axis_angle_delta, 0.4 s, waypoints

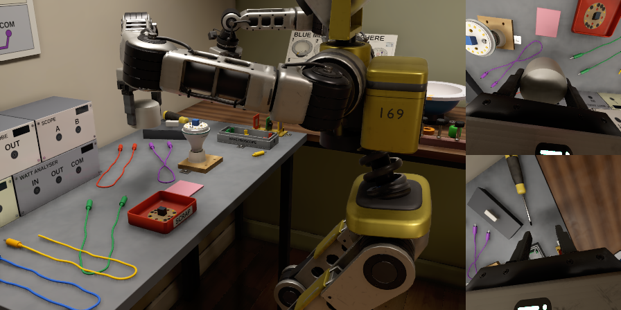R 484 -417 154, 22 -8 -97, -35 -94 -1, 48. L 495 56 175, 0 0 -100, 24 97 0, 75. Base. Camera -81 1010 496, 32 -87 -36, -94 -34 -1

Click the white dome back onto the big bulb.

right position: 0.0 0.0 0.0
left position: -6.3 -13.7 0.3; rotation: 0.47 0.87 -0.17 0.1; gripper: 6.5
base: 0.0 0.0 0.0
